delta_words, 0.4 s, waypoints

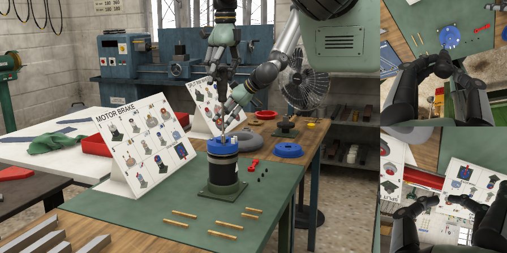R 110 341 1358, -65 65 39, -26 29 -92, 15, tips 0 -17 129, 23 103 129, 0 15 131, -23 102 130. L 93 156 1032, -3 100 0, 77 2 63, 19, tips 0 18 145, 23 -18 146, 0 -18 146, -23 -78 145. Base. Camera 543, -1 28 96, 100 5 0

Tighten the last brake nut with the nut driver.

R right 2 up 1 near 1 tipaway 0 close 1t500500500i500500500m500500500r500501500 L right 4 up 22 away 9 ccw 51 close 15t500472486i500522491m500520492r500500500 B500500500
